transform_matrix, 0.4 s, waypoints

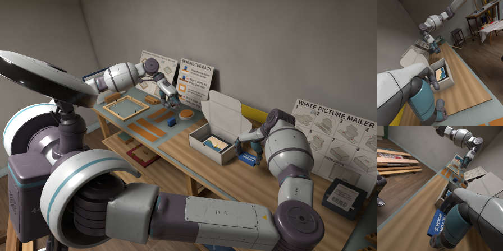R 708 -184 132, 0 -1 -100, -5 100 -1, 73, tips 22 11 153, 29 104 155, 5 105 154. L 706 333 186, 1 -8 -100, -14 99 -8, 16, tips 24 -33 133, 26 -84 135, 8 -54 93. Base. Camera -41 -705 938, 52 64 -57, 73 -68 -9
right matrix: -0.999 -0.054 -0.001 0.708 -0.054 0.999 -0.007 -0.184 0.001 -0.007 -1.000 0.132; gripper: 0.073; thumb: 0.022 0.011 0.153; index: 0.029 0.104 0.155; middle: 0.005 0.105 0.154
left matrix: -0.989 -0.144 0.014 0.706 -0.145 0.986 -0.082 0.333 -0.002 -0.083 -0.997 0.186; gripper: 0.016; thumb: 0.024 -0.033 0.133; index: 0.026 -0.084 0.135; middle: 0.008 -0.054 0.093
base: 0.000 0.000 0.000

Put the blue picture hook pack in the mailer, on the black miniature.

right matrix: -1.000 -0.016 0.003 0.735 -0.016 1.000 -0.003 -0.035 -0.003 -0.003 -1.000 0.132; gripper: 0.059; thumb: 0.023 0.048 0.147; index: 0.029 0.082 0.152; middle: 0.006 0.090 0.152
left matrix: -0.989 -0.145 0.014 0.706 -0.145 0.986 -0.082 0.333 -0.002 -0.084 -0.996 0.186; thumb: 0.024 -0.033 0.134; index: 0.026 -0.083 0.135; middle: 0.008 -0.054 0.094
